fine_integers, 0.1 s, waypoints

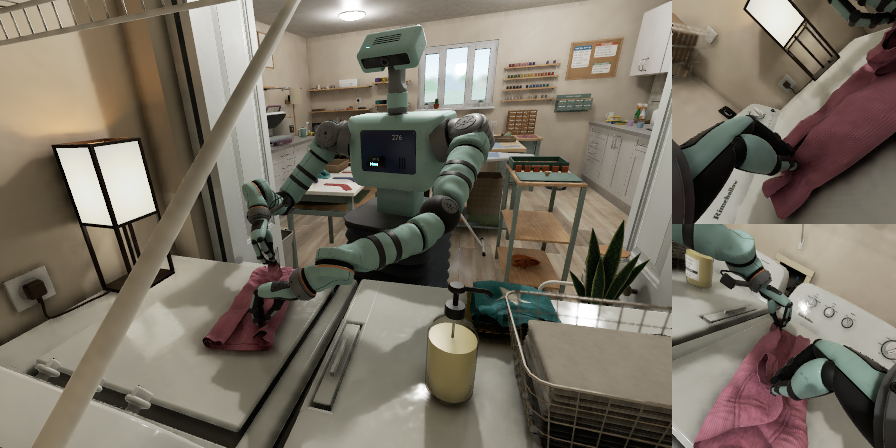R 483 -140 84, -5 36 -93, 93 35 8, 0, tips 11 34 105, 18 41 105, 2 41 106. L 648 -8 52, 22 -33 -92, -51 76 -40, 0, tips 13 -34 105, 19 -42 105, 4 -40 106. Base. Camera 1015 464 470, -76 -55 -35, -57 82 -6
48297,-13995,8444,-16112,-23693,-3915,0,1108,3413,10522,1799,4123,10521,246,4119,10596,64750,-768,5208,-8607,28382,-5880,0,1279,-3407,10547,1859,-4171,10526,432,-3970,10627,0,0,0

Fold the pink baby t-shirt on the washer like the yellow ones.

48112,-13499,8610,-16149,-23675,-3886,0,1518,6108,9287,1560,2428,9655,431,3151,10035,64601,-406,5201,-8703,28420,-5624,0,1575,-6144,9280,1570,-2636,9756,414,-2953,10042,-1,4,-4
